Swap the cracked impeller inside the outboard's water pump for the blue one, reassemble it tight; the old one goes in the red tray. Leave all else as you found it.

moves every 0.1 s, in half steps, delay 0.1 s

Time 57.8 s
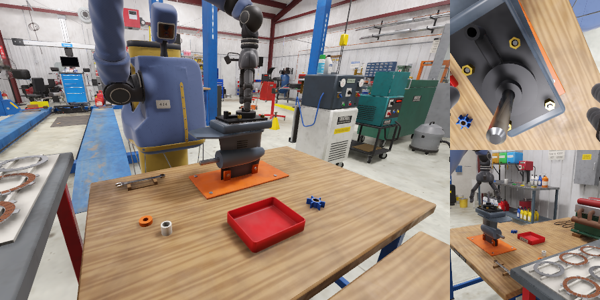C520 R522520444500600500507500600149t500414677i515585678m485585678e413397437

R499498493500486500500
R498498483500470500500
R499498486500446500500
R499498497500426500500e501484531
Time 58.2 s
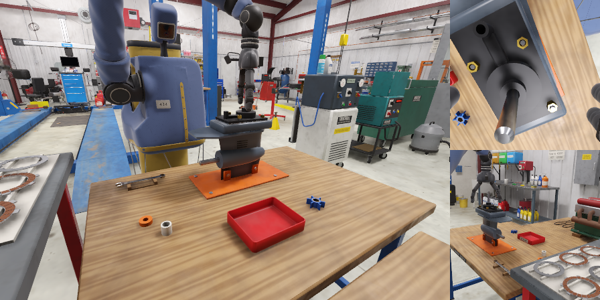C520 R522520442500600500497500600149t500414677i515585678m485585678e413396437

R501498503500416500500
R500498504500414500500e503490520
R501498503500414500500e502498504
R500498500500416500500
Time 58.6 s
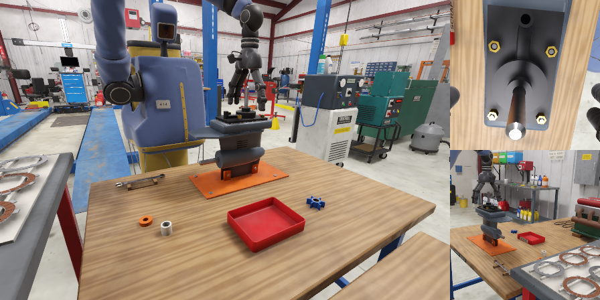C520 R522520441500600500437500577149t500414677i515585678m485585678e413393443

R502498501500416500500e501502494
R502498505500420500500
R501500503500448500500
R501498503500480500500
